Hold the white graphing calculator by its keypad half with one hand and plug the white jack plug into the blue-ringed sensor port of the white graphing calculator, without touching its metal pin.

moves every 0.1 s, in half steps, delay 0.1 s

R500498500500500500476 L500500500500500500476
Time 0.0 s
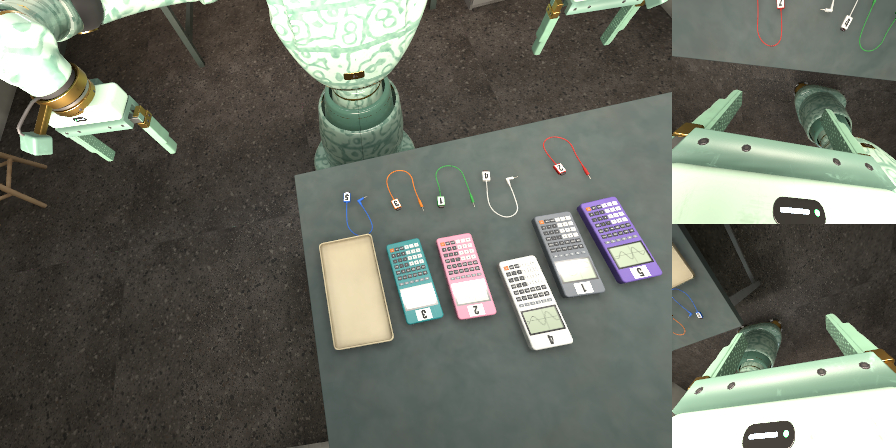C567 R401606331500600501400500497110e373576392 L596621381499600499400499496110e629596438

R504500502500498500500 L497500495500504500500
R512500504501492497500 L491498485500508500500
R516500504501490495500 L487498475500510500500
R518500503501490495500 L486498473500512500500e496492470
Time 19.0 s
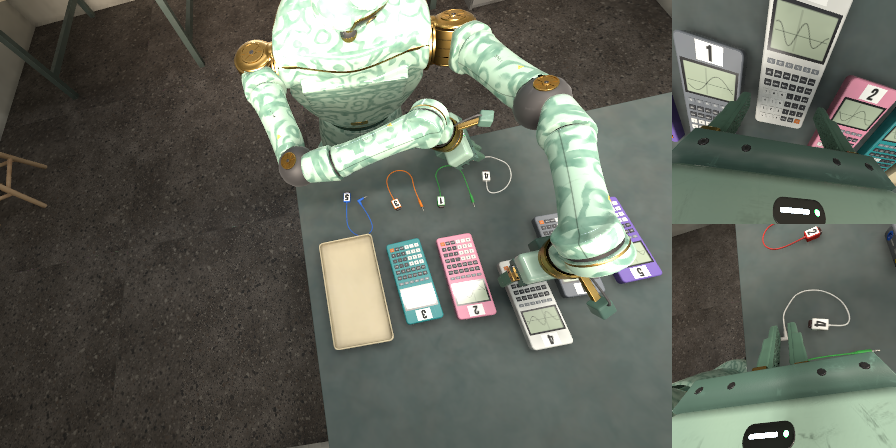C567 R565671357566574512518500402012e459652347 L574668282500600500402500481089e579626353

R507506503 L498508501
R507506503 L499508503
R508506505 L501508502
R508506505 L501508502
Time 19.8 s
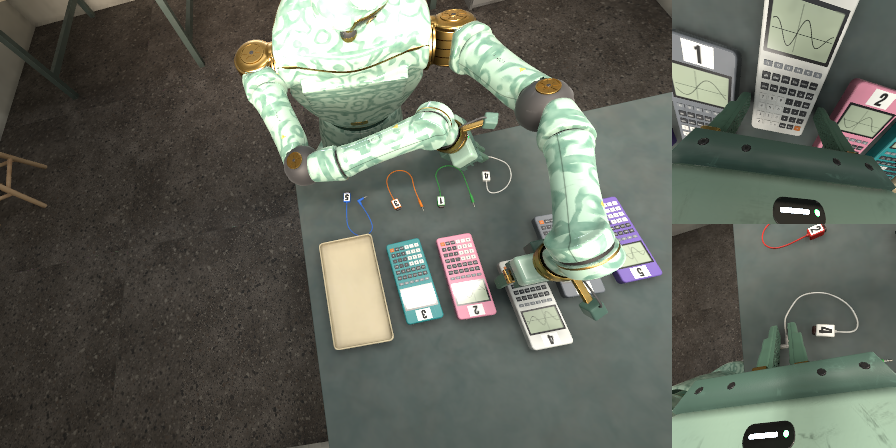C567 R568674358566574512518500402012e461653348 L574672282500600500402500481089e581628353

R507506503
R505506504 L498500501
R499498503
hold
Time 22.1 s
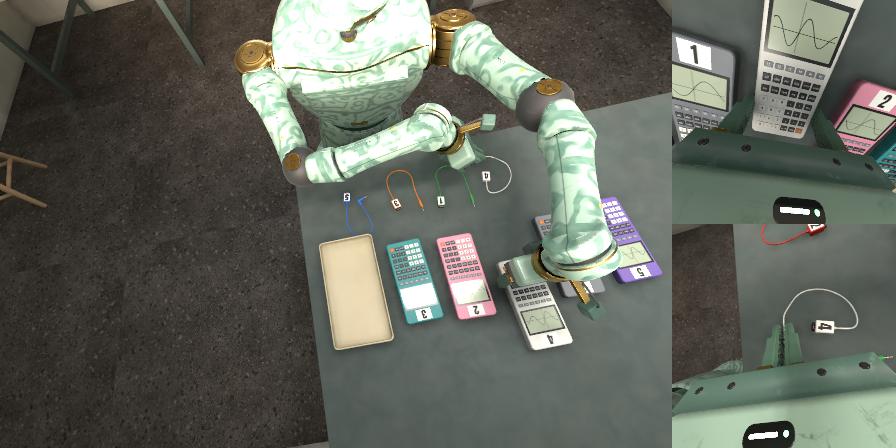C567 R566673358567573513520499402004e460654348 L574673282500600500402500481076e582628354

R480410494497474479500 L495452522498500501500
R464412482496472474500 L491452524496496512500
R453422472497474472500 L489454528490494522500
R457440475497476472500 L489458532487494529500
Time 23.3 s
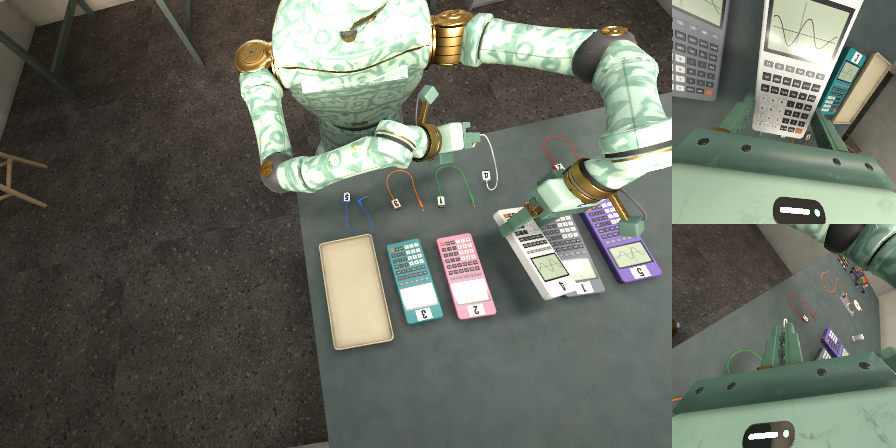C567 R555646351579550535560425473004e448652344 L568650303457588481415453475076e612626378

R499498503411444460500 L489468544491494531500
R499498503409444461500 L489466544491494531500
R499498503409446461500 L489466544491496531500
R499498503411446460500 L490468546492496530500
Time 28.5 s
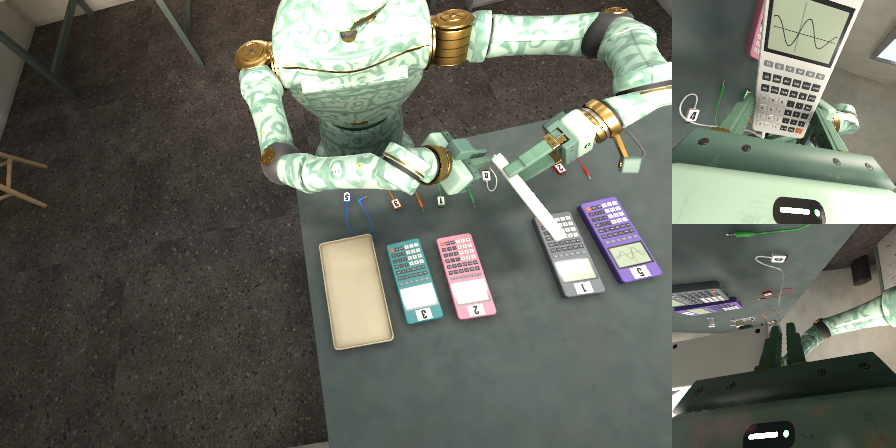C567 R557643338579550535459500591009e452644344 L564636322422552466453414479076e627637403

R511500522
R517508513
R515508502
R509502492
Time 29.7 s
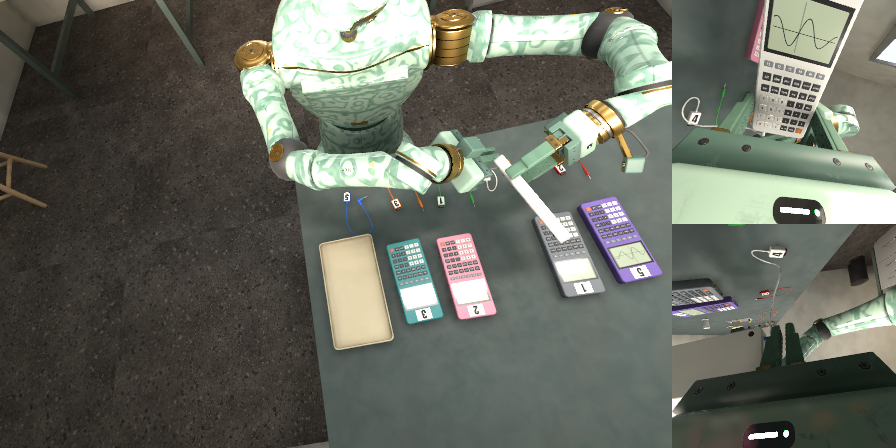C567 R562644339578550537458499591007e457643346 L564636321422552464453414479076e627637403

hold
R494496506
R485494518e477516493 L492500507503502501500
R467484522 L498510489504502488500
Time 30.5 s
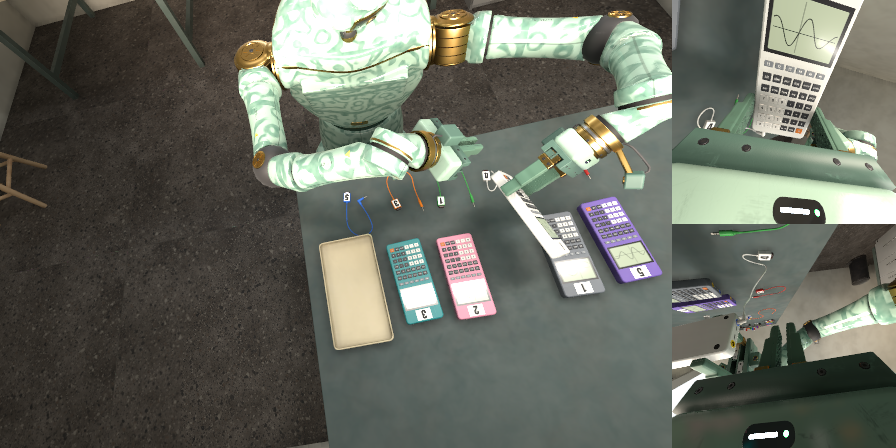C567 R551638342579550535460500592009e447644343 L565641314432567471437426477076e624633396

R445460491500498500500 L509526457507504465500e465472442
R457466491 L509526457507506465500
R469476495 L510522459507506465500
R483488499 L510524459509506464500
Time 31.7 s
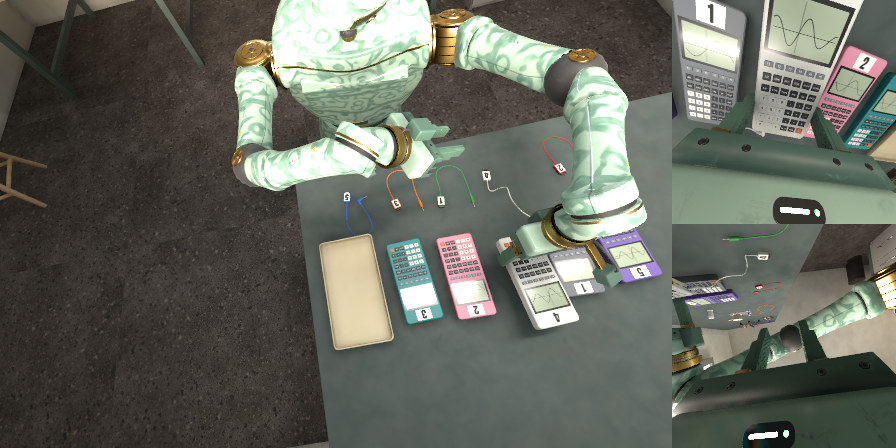C567 R539630340579550535459500591040e438640342 L571661290494600497402493480076e593622362

L502546499
L501538502
L499526503
L499514503
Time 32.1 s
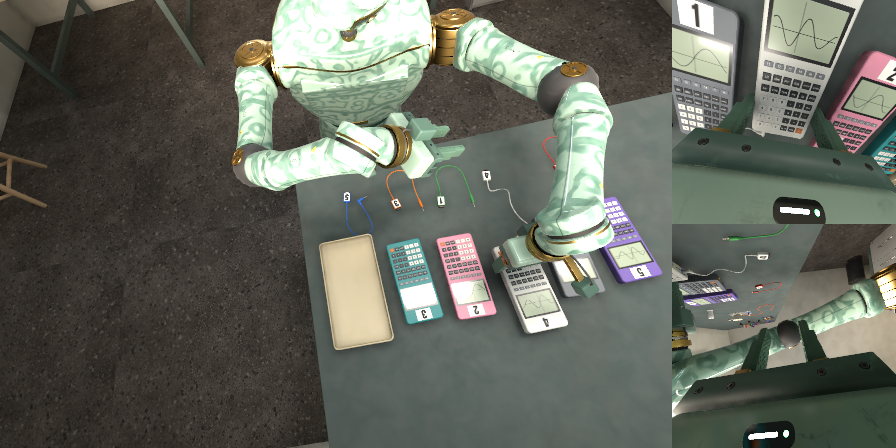C567 R540630340579550535459500591040e438640342 L572671289500600499402500480076e591626359

L501506502
L500500500
L498498501
hold
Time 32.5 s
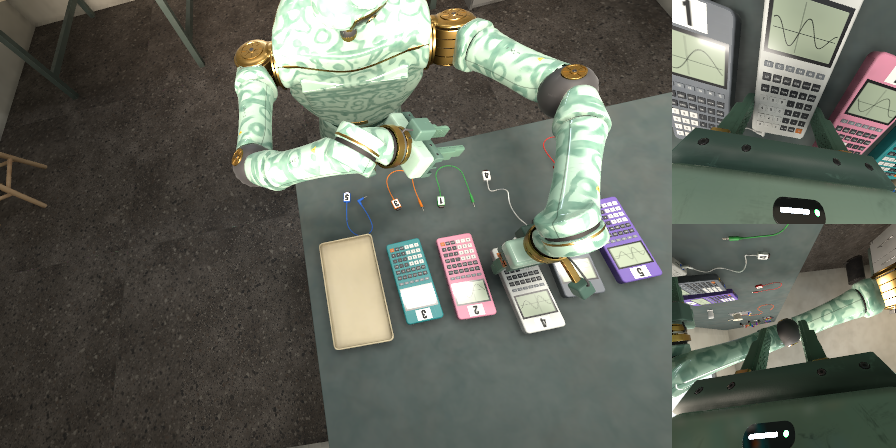C567 R539630340579550535459500591040e437640342 L572673289500600499402500480076e592627359

hold
hold
L501500502500500500512
hold
hold
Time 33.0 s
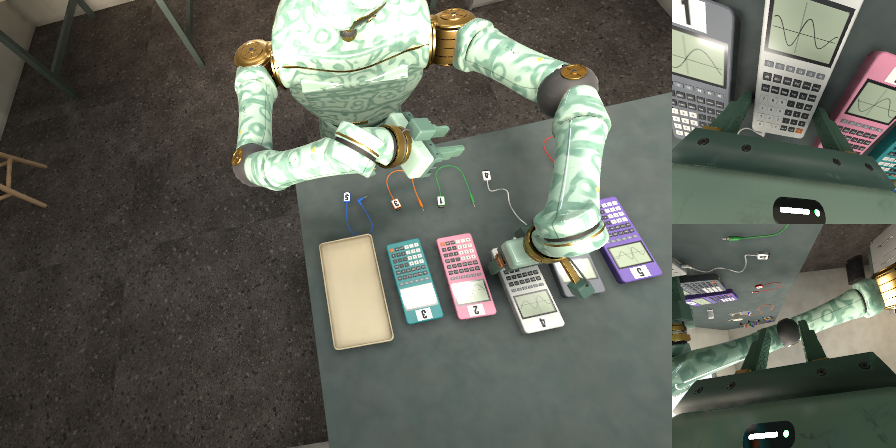C567 R539630340579550535459500591040e438640342 L572673289500600499402500480088e592627359

hold
L498496501
L498486501
L498472501
L501452502
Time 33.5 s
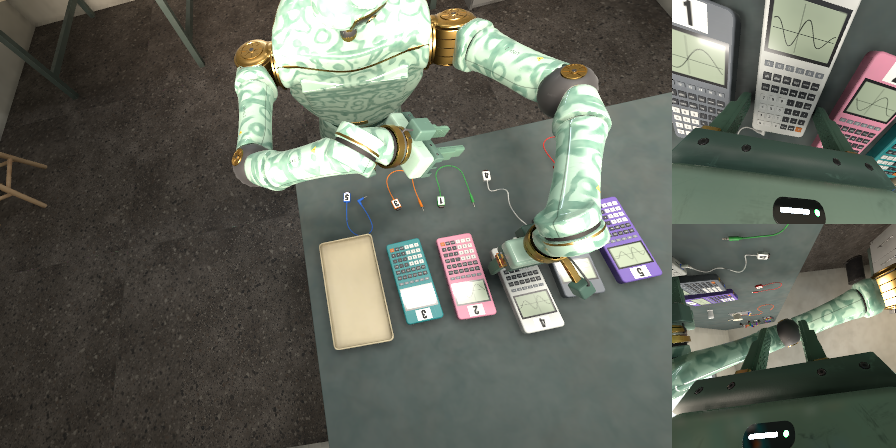C567 R539630340579550535459500591040e438640342 L572671289500600499402500480088e592627359

L500434504
L498416520
L494412536
L497440530
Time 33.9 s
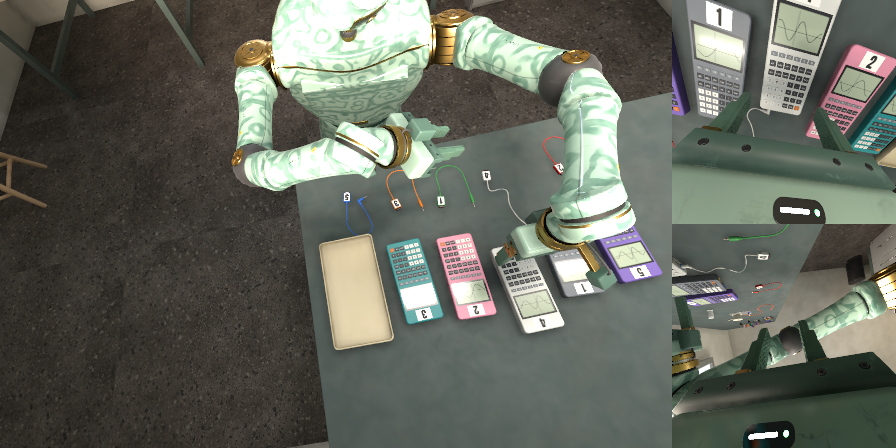C567 R539630340579550536459500591040e438640342 L572657292500600499402500481088e590620360

hold
hold
hold
hold
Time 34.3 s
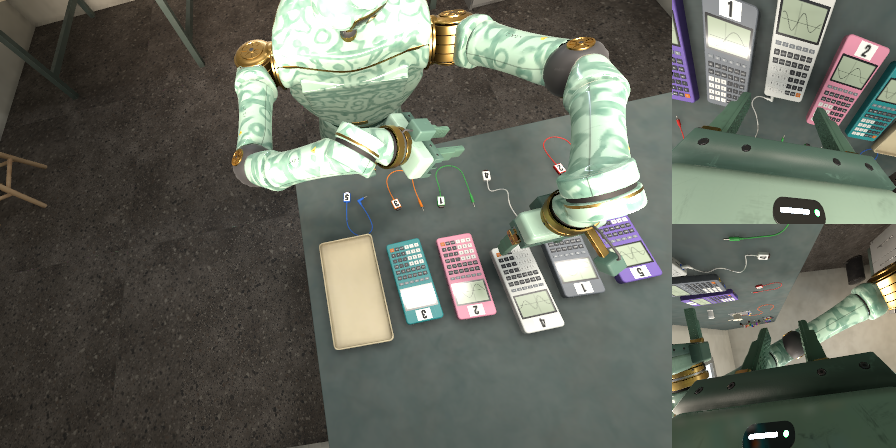C567 R539630340579550535459500591040e437640342 L571652294500600499402500481088e591616362

hold
hold
hold
hold
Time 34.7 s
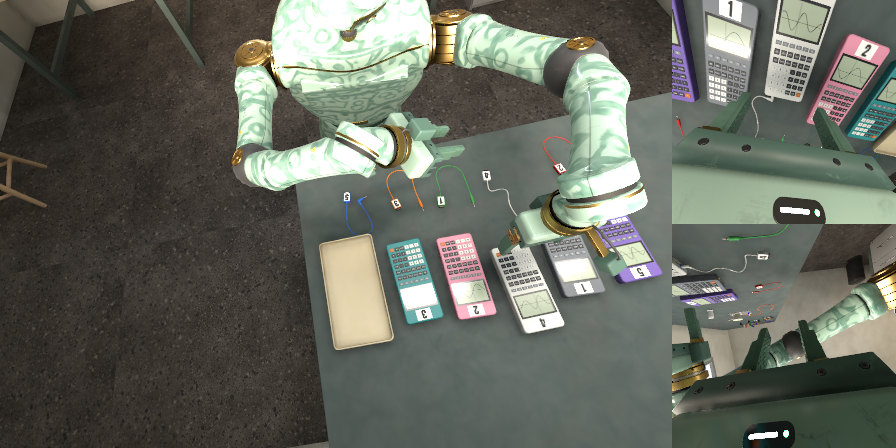C567 R539630340579550535459500591040e438640342 L571652294500600499402500481088e591616362

hold
hold
hold
hold
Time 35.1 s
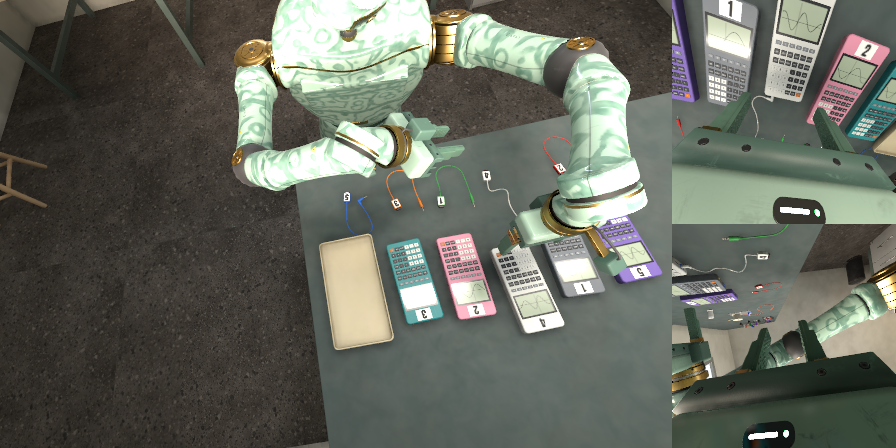C567 R539630340579550535459500591040e438640342 L571652294500600499402500481088e591616362

done
